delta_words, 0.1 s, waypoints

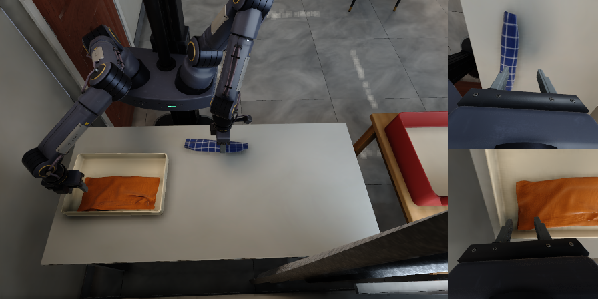R -529 900 326, 0 100 0, 100 0 8, 46. L 4 867 509, -1 100 0, 3 0 -100, 60. Base. Camera 986, 1 88 48, 100 -1 0

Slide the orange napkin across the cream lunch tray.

R left 1 away 2 cw 4 L right 15 up 1 away 10 tipaway 0 B500500500
